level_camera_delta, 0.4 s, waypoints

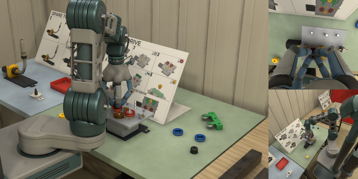R -69 677 1359, 0 100 0, 14 0 -99, 20, tips 0 -20 157, 18 0 157, 0 19 157, -20 0 157. Base. Camera 1631, 0 42 91, 100 1 0

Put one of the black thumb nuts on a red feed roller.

R500502499500465500510t500495500i505500500m500505500r495500500 B500500500
